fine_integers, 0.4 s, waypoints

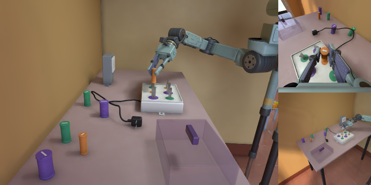R 685 231 155, 24 76 -61, 95 -30 0, 23. Base. Camera 460 1133 395, 29 -89 -35, -95 -32 3
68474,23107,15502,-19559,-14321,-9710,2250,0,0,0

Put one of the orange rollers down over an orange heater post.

68461,23081,11600,-19569,-14323,-9705,1687,-1,0,0
